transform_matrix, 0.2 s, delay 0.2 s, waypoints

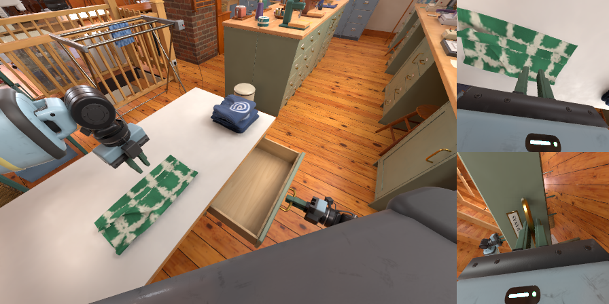R 379 -324 701, 74 65 -16, -12 -11 -99, 10. L 519 161 920, -1 -7 -100, 71 -71 5, 18. Base. Head -15 50. Camera 185 -19 1315, 62 -17 -77, -26 -97 0
right matrix: 0.657 -0.124 0.744 0.379 -0.754 -0.106 0.648 -0.324 -0.002 -0.987 -0.163 0.701; gripper: 0.010
left matrix: 0.707 0.707 -0.008 0.519 0.705 -0.706 -0.075 0.161 -0.059 0.047 -0.997 0.920; gripper: 0.018
base: 0.000 0.000 0.000
head: -0.261 0.873

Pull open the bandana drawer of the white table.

right matrix: 0.652 -0.134 0.746 0.369 -0.758 -0.100 0.644 -0.334 -0.012 -0.986 -0.167 0.700; gripper: 0.000
left matrix: 0.703 0.711 -0.011 0.520 0.708 -0.702 -0.075 0.160 -0.061 0.045 -0.997 0.920
base: 0.000 0.000 -0.001
head: -0.258 0.868
